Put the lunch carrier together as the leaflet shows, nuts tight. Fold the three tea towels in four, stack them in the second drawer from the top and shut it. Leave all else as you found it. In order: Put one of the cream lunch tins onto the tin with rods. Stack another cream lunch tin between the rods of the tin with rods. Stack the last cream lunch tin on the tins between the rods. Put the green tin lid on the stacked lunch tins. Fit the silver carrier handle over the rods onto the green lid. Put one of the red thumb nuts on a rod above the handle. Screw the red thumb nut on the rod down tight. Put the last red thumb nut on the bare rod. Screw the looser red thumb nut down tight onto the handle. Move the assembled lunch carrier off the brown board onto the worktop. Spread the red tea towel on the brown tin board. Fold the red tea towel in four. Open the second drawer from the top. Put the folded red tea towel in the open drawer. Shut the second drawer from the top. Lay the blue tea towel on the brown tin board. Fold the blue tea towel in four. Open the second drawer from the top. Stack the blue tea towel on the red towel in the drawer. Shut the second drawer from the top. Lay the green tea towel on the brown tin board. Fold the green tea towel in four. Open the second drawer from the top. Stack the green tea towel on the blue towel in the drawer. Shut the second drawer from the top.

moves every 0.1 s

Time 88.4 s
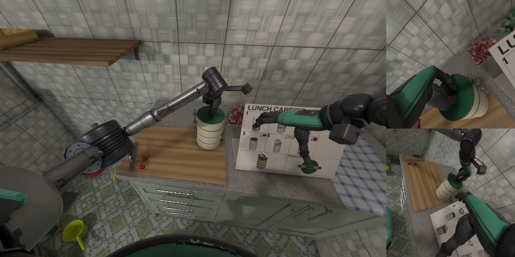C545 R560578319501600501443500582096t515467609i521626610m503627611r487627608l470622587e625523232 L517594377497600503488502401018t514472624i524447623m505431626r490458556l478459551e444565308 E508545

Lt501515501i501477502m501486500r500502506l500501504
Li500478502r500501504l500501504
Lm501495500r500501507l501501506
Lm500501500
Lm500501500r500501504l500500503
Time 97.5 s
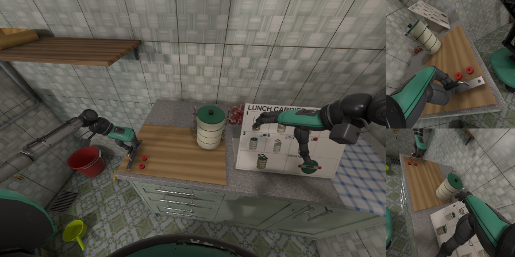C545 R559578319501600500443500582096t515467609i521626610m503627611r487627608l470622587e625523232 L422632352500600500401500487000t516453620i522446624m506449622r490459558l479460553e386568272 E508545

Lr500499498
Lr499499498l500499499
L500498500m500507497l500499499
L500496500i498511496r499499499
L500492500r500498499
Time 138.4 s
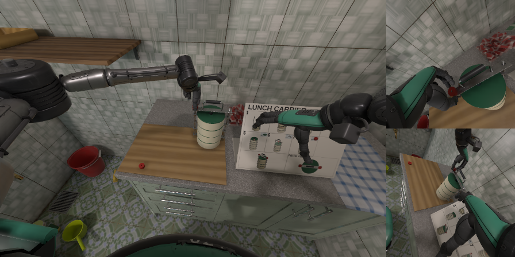C545 R559578318501600500443500582096t515467609i521626610m503627611r487627608l470622587e625522232 L498586380501600503497503400029t515475624i524432625m507431625r490459566l478461560e420532312 E508545

L500499501500469501500
L500502500500469500500
L500502500500469500500
L500501501500469500500
L500501501500469501500
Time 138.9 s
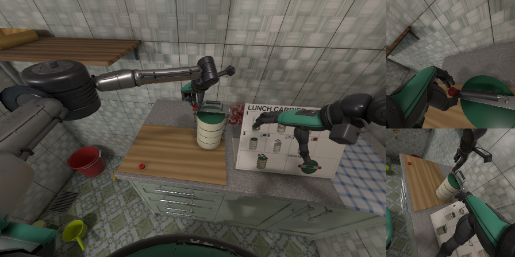C545 R559578319501600500443500582096t515467609i521626610m503627611r487627608l470622587e625522232 L497587381500600503552503415029t515475624i524432625m507431625r490459566l478461560e434533315 E508545

L500501500499470501500
L500501500499476500500e528500501
L500500500500482500500
hold
L499500500500497500500
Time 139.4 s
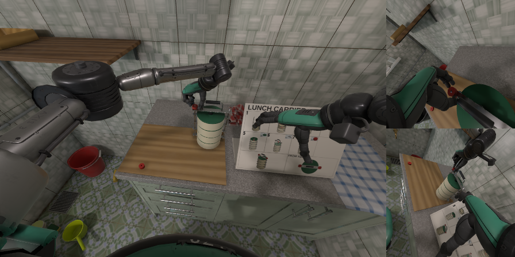C545 R559578319501600500443500582096t515467609i521626610m503627611r487627608l470622587e624522232 L497587380499600503577503437029t515475624i524432625m507431625r490459566l478461560e446534316 E508545

L499500500
hold
Lt500497500i500502500m500502500
Lt500491500i500508500m500508500
Lt500493500i500506500m500506500
Lt501496499i499500500m500500499l501500499
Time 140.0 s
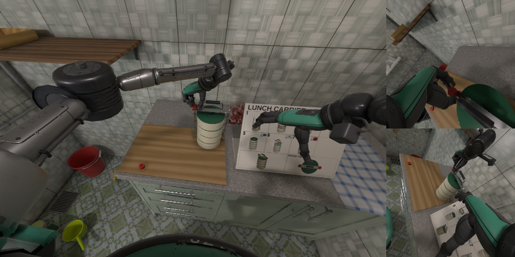C545 R559578319501600501443500582096t515467609i521626610m503627611r487627608l470622587e625522232 L497587380499600503577503437021t515472625i524437625m507436626r490459566l478461560e447534316 E508545

Lt501491497i499499499m499501498r500500497l501500497
Lt502487495i499502498m499503497
Lr500500497
Lt501490497i500505499m500505499r500500497l501500498
Lt500492498l501500498
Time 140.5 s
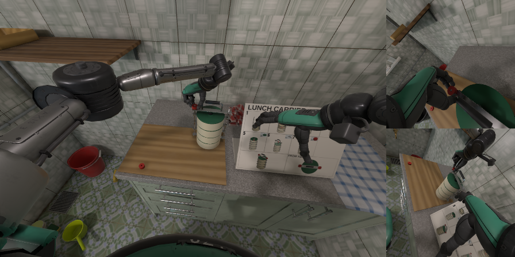C545 R559578319501600500443500582096t515467609i521626610m503627611r487627608l470622587e625522232 L497587380499600502577503437019t515469623i523436624m506435624r490460562l479461556e447534316 E508545

Li500503500m500504500r500500497l500500498
Lr500499497l500500498
Lt501491498l500500498
Lr500499497l500499498
L500499500500501500500
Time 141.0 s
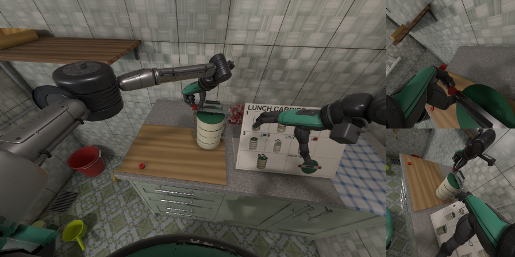C545 R559578319501600501443500582096t515467609i521626610m503627611r487627608l470622587e625522232 L497587380499600503577503437019t515470624i524436625m506435625r490459558l479460553e447534316 E508545

L500500500500506500500
L500500500500512500500i499503499r500499499l500499499
L500500499500519500500
L500500499500524500500
L500500500500527500500
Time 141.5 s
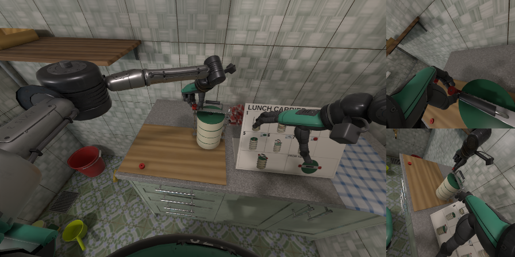C545 R559578319501600501443500582096t515467609i521626610m503627611r487627608l470622587e625522232 L497587380499600503558503419019t516470624i523436625m506435625r490458557l478459552e439533316 E508545

L500500500500528499500e471496497
L500500499500528499500
L501500499500527499500t499491497i500504499m501504498r500499499l500499499
L501500500500527500500
L501500499500528500500
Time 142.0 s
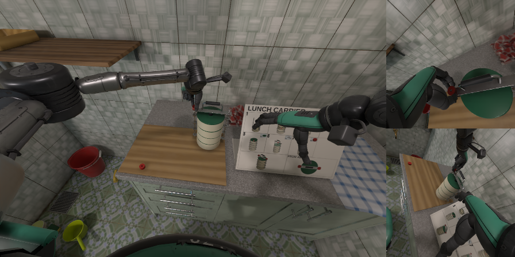C545 R560579319501600500443500582096t515467609i521626610m503627611r487627608l470622587e625522232 L498588381500600503511503401019t515470624i524437625m506435624r490457556l478458551e425534314 E508545

L501500499500528499500t500490498i499504499
L501500499500527499500e481499494
L501500500500527499500
L501500500500527500500
L501499499500527500500t501489497m500505499
